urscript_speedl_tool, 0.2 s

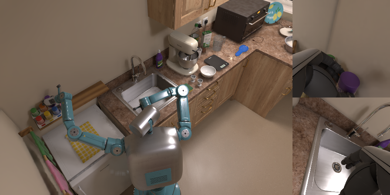R -111 1325 1046, 0 100 0, -19 0 98, 96, tips 15 -12 123, 21 106 124, 4 106 125. L -834 1181 1058, -53 54 65, 78 0 63, 34, tips 15 -22 124, 21 -72 125, 4 -70 125. Base. Camera 2399, -5 75 66, 100 6 0

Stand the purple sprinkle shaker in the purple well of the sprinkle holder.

speedl(in_tool([0.000, 0.000, 0.000, 0.00, 0.00, 0.00]), a=5) # right
rq_move(0) # right
set_thumb([0.000, 0.000, 0.000]) # right
set_index([0.000, 0.000, 0.000]) # right
set_middle([0.000, 0.000, 0.000]) # right
speedl(in_tool([-0.017, -0.001, 0.015, 0.00, 0.00, 0.00]), a=5) # left
rq_move(203) # left
set_thumb([0.000, 0.000, 0.000]) # left
set_index([0.000, 0.000, 0.000]) # left
set_middle([0.000, 0.000, 0.000]) # left
set_base([0.000, 0.000, 0.00])
